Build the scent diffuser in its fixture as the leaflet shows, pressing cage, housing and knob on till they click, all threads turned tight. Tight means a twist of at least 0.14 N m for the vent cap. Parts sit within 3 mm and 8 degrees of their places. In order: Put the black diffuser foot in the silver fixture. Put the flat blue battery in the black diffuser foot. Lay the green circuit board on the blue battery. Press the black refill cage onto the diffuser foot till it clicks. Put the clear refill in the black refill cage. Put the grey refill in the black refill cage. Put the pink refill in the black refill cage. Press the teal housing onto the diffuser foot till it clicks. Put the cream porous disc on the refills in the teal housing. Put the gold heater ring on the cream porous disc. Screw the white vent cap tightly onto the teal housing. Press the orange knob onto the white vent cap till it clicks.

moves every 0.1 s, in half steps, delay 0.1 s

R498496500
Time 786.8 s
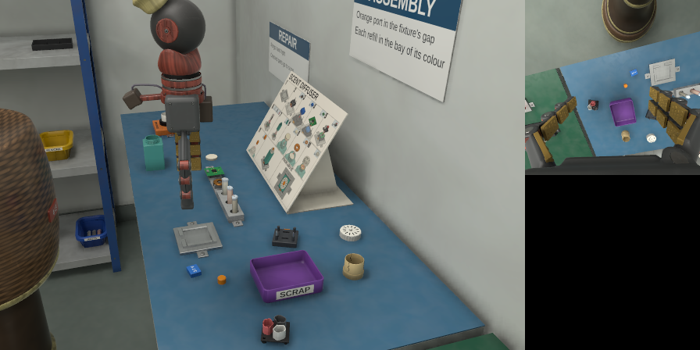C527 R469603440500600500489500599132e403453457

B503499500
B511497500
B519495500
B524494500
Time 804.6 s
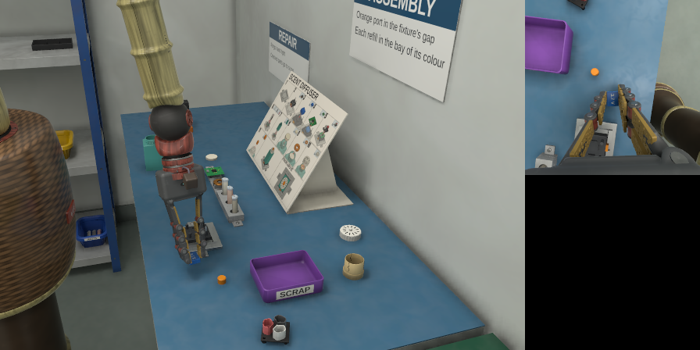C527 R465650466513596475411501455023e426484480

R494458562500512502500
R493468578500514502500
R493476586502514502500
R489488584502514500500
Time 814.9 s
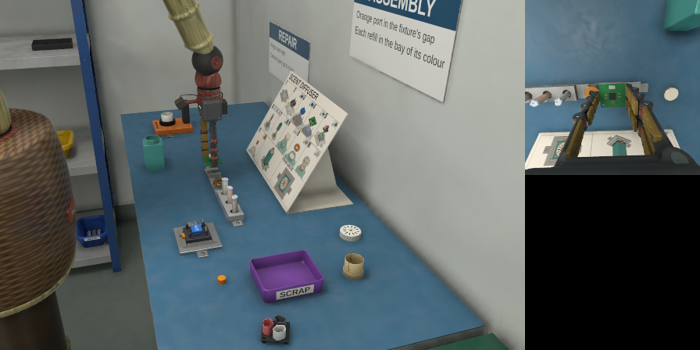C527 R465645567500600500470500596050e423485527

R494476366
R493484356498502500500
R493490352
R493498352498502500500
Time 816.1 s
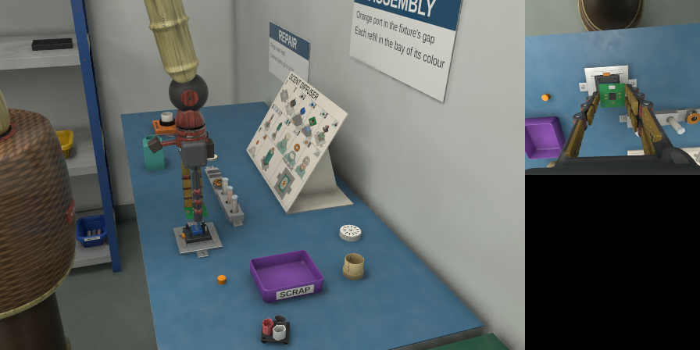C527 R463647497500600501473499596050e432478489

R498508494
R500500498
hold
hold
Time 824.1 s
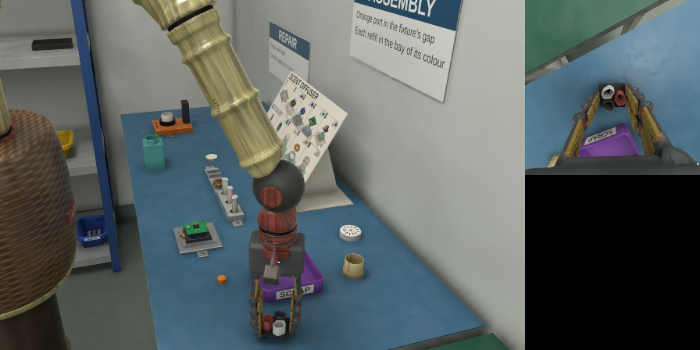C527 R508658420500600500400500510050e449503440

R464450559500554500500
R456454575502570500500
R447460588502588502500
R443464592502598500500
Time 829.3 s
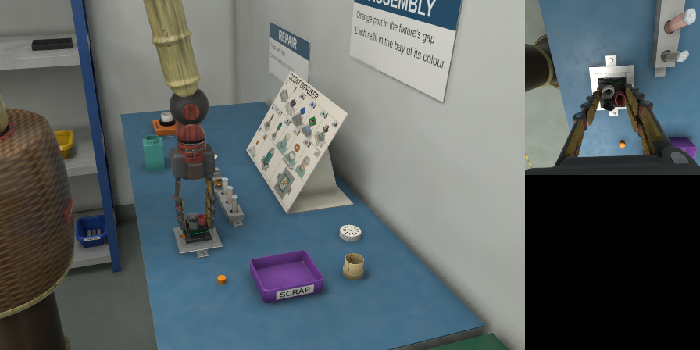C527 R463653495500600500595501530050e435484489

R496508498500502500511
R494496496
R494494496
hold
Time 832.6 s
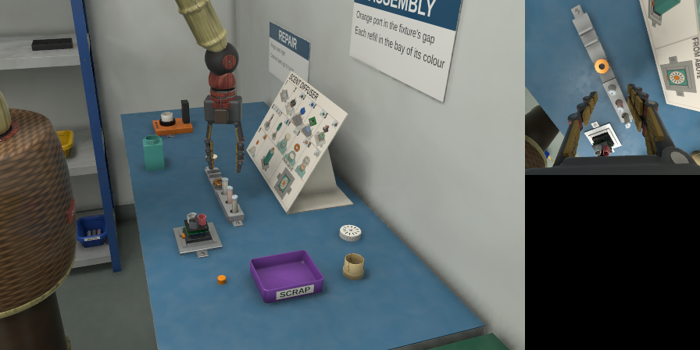C527 R477640546500600500600500493061e428482516

R496528502500498500500
R496540502
R500536500
R498528498
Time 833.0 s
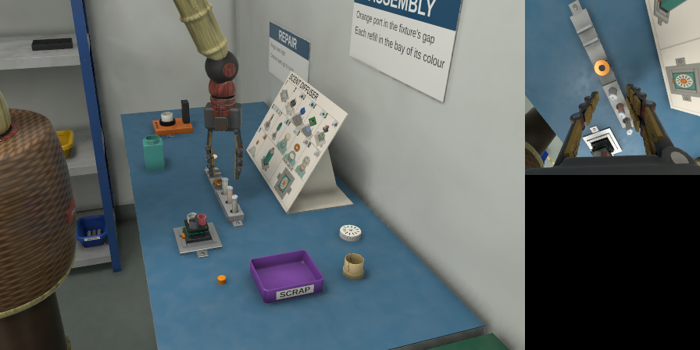C527 R476646547500600500600500494052e430486517

R496520496
R498510498
R498504498
hold
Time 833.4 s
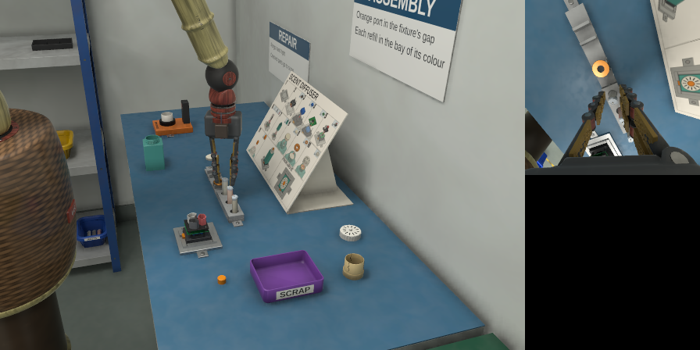C527 R476651547500600500600500494029e432490518

hold
hold
R498496498500500500486
hold
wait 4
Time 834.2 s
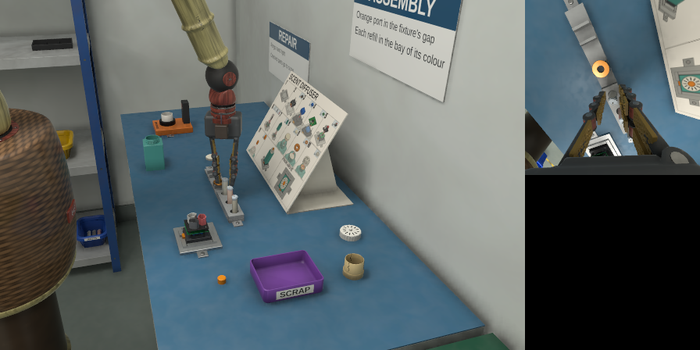C527 R476651547500600500600500494020e432490518

hold
hold
hold
R498496498500500500495
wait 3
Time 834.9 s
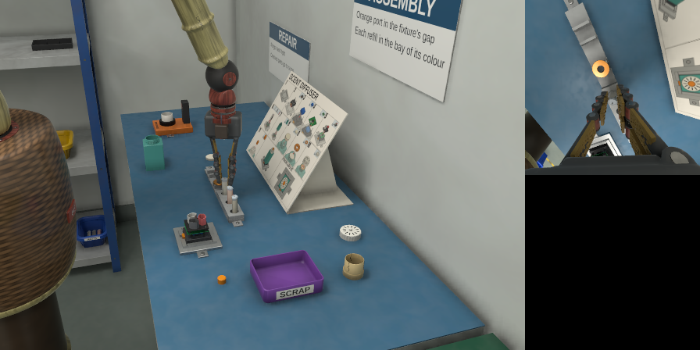C527 R476651547500600500600500494018e432490518

hold
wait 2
R498472498
R498448496
R496428490500492498500
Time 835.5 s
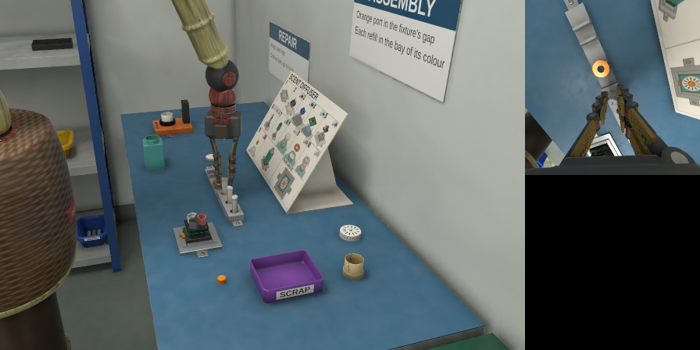C527 R476648547500600500600500494018e430486517

R489428478500482500500
R483432461500468500500
R480440443500456500500
R473448421500442500500
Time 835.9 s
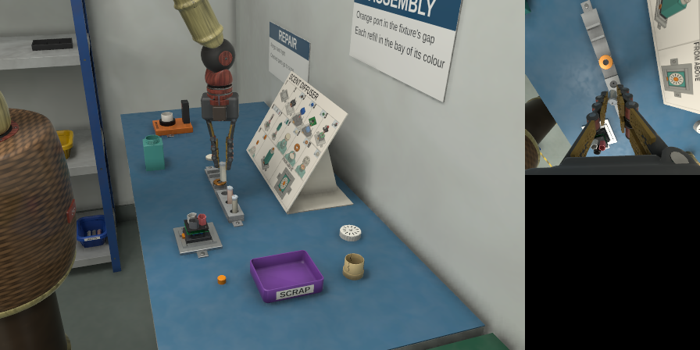C527 R475636543501600500600499506018e425478513

R465454405498430502500
R456466388498418502500
R454476380498410500500
R456492384498416500500
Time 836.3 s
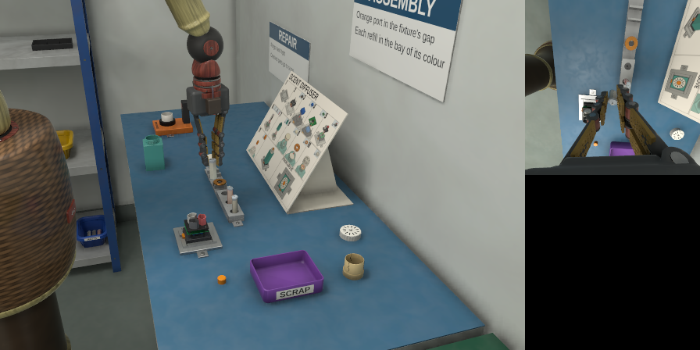C527 R468627525500600501587499550018e419467501

R459504397496430500500
R467516417496446500500
R476524435498460500500
R483534455498474500500
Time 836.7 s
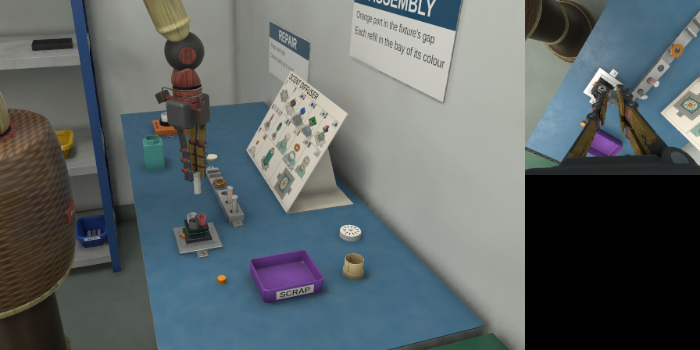C527 R460628505501600501552499585018e417464490

R489536472498484500500
R492528486
R496512494
hold
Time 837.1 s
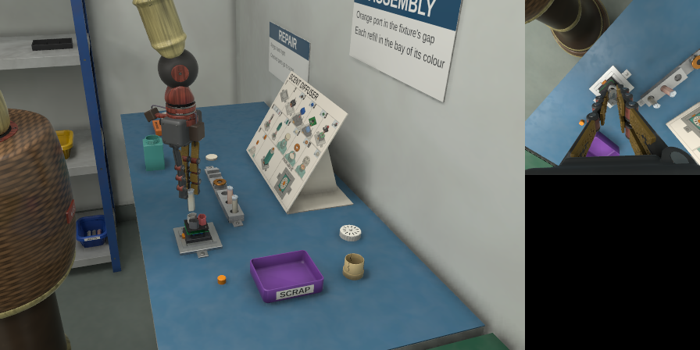C527 R458635498500600500540500592018e421468488

hold
hold
hold
R500502500
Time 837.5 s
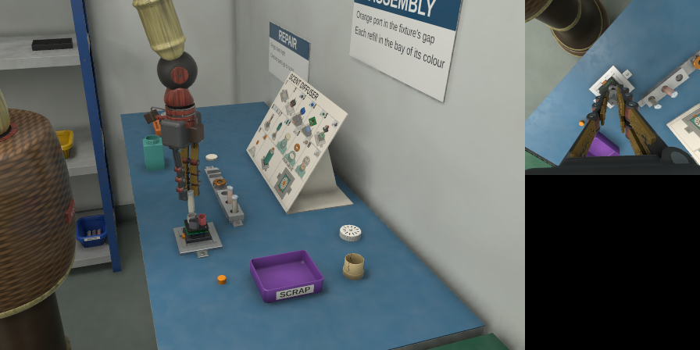C527 R458635498500600500540500591018e421468488

R498504500500502500500
hold
hold
R498498498
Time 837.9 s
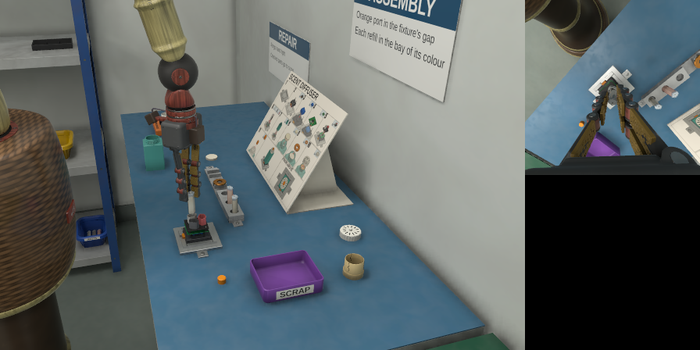C527 R458636499500600500541500591018e422469489

hold
R498498498
hold
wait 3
R498502498
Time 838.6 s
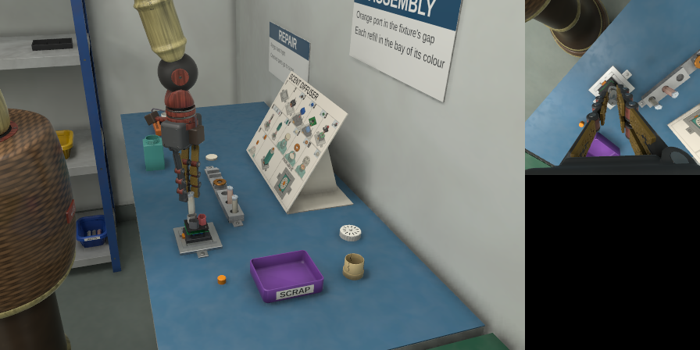C527 R458636499500600500541500591018e422469489

R498506498
R498510498
R498510498
R498510496
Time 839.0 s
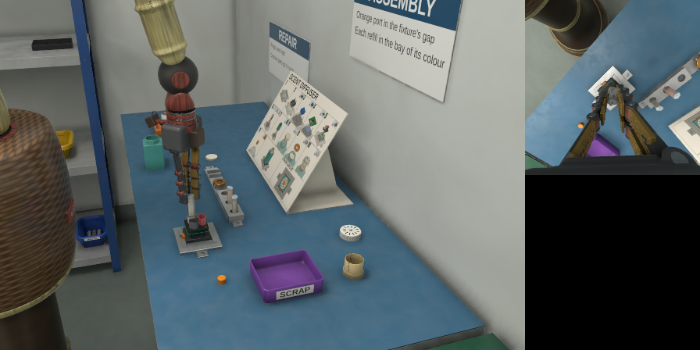C527 R458638499500600500541500591018e423471489

R500510498502500500500
R500510498
R498508498
R498504498
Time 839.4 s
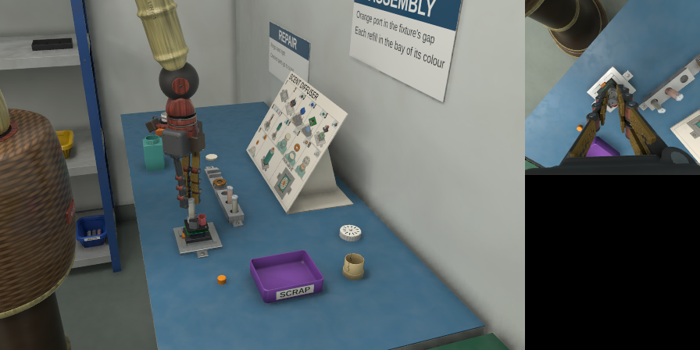C527 R458641499500600500541500591018e425473489

hold
hold
R498496498500500500510
R498496498500500500508
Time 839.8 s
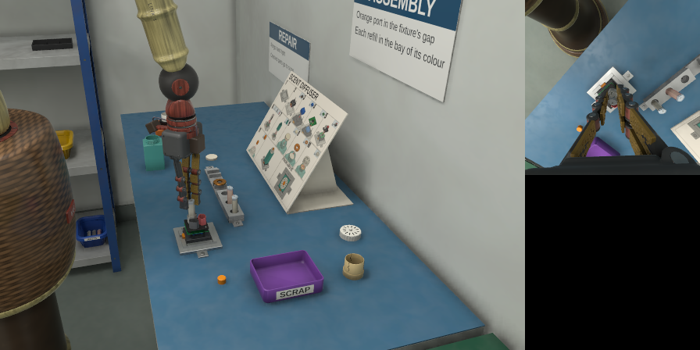C527 R458641499500600500541500591018e425473489

hold
R498496498
hold
hold
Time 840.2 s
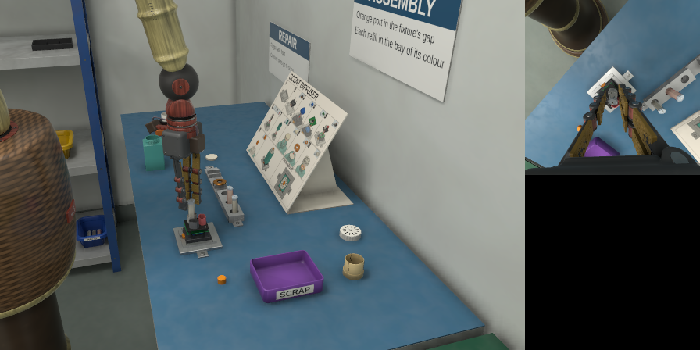C527 R458641499500600500541500591026e425472489

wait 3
R498474498500500500503
R498456498
R506452502
R510470508500502500500
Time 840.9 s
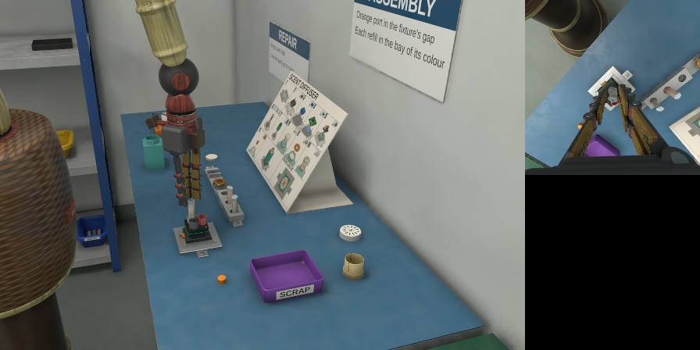C527 R458637499500600500541500591026e422469489

R527480521500508500500
R543486531500512500500
R559490542500520500500
R568496550500526500500
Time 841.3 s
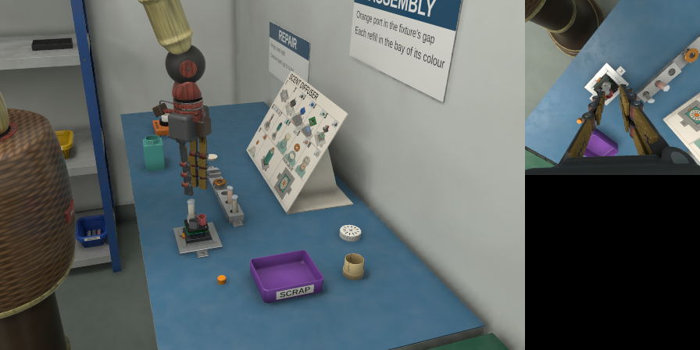C527 R463632503500600500545500589029e421468490

R574500554500528500500
R568508552500528500500
R559514544502522498500
R545520533502516498500
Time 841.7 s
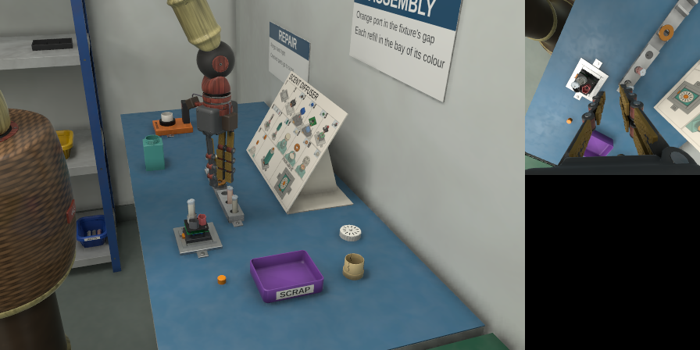C527 R478633513499600499561501579029e428473496

R529524521502510498500
R518528513
R506522504
R500510500
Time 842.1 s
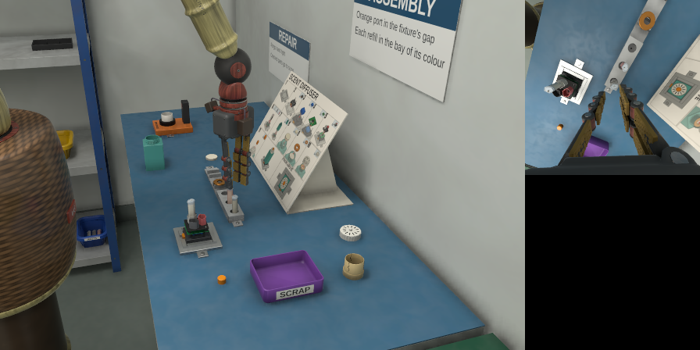C527 R485640519500600500567500574029e434481500

hold
R496496496500502500500
hold
R500498498500500500500
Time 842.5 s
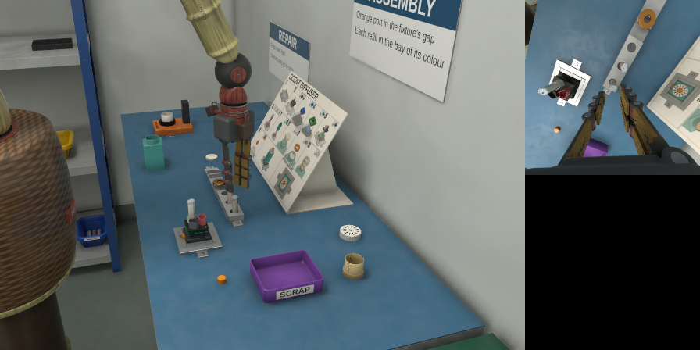C527 R485640519500600500567500574029e434481500

hold
R500506498
R502518498500498500500
R502532496
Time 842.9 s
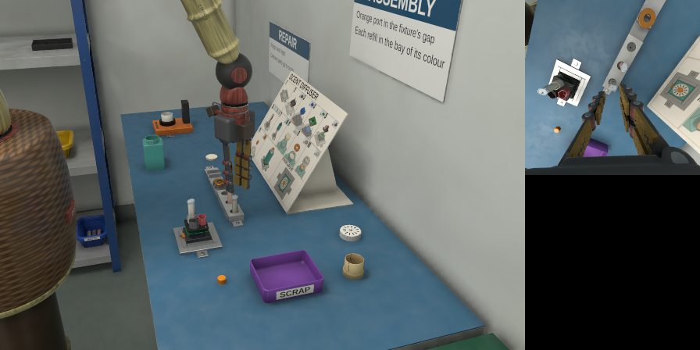C527 R485641519500600500567500574029e434481500

R500536498
R500532498
R498524498
R498516498
